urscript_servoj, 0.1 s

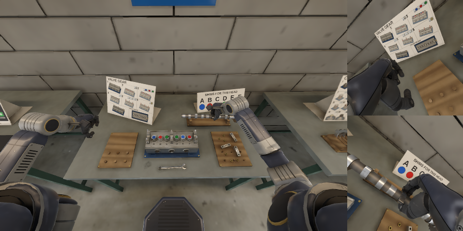R joints 50 49 -67 89 32 -72 23, 581 -252 193, 0 -1 -100, 100 1 0, 15, tips 15 31 124, 23 64 126, 7 60 125, -10 42 56, -22 42 51. L joints 93 63 -81 106 60 -68 9, 448 402 243, 0 0 -100, -100 -1 0, 20, tips 17 -22 106, 17 -72 108, 6 -43 74, -10 -40 66, -22 -39 60. Torso joints 684. Base. Head 0 49. Camera 114 -1 742, 66 0 -75, 0 -100 0
servoj([0.8735, 0.8628, -1.1685, 1.5522, 0.5557, -1.2626, 0.4056]) # right
rq_move(215) # right
set_thumb([0.015, 0.031, 0.124]) # right
set_index([0.023, 0.064, 0.126]) # right
set_middle([0.007, 0.060, 0.125]) # right
set_ring([-0.010, 0.042, 0.056]) # right
set_little([-0.022, 0.042, 0.051]) # right
servoj([1.6237, 1.1055, -1.4221, 1.8556, 1.0520, -1.1827, 0.1610]) # left
rq_move(201) # left
set_thumb([0.017, -0.022, 0.106]) # left
set_index([0.017, -0.072, 0.108]) # left
set_middle([0.006, -0.043, 0.074]) # left
set_ring([-0.010, -0.040, 0.066]) # left
set_little([-0.022, -0.039, 0.060]) # left
set_torso([0.684])
set_base([0.000, 0.000, 0.0000])
set_head([0.0010, 0.8513])

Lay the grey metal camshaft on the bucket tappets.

servoj([0.8318, 0.8335, -1.1968, 1.6949, 0.4872, -1.3776, 0.5333]) # right
rq_move(255) # right
set_thumb([0.018, 0.057, 0.114]) # right
set_index([0.021, 0.048, 0.121]) # right
set_middle([0.006, 0.048, 0.119]) # right
set_ring([-0.010, 0.043, 0.056]) # right
set_little([-0.021, 0.042, 0.051]) # right
servoj([1.6276, 1.1013, -1.4260, 1.8550, 1.0497, -1.1787, 0.1573]) # left
rq_move(200) # left
set_torso([0.685])
